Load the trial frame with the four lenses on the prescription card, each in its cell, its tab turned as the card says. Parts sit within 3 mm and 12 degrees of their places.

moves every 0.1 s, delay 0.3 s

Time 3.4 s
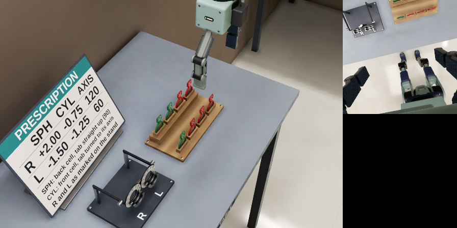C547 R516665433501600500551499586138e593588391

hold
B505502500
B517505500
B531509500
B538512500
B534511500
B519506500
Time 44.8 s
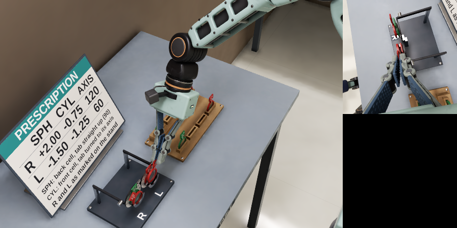C547 R484728420474586457414501552002e563607431

R500505500
R500506500
R500506500
R500504500
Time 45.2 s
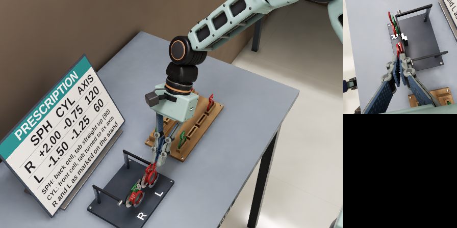C547 R484730421474586457414501552002e562609432

hold
hold
R500500500501500500510
R500500500501500500506
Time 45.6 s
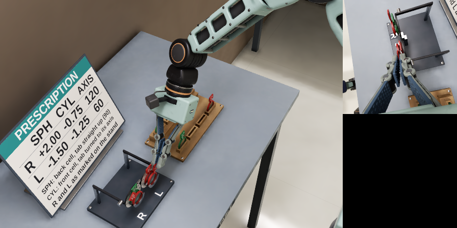C547 R484732421474586456415501552002e562609433

hold
hold
R500499500
hold
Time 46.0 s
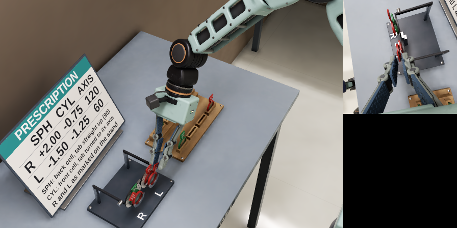C547 R484732421474587457415500552012e562609432

hold
hold
R502494503
R504487506501500499540
R507479507505500496540
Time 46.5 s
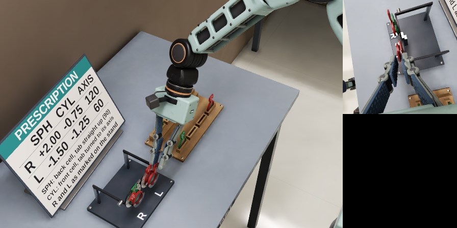C547 R484731421474587457415500552012e562609432

R507475506511500493540
R507475504514500491540
R508475503515500491540
R508476502516500491540
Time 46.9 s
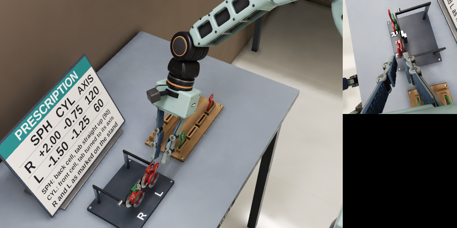C547 R486725423477590462415501552028e565603425

R507477501516500490527
R506478500514500491500
R506480500511500493500
R505484500508500495500
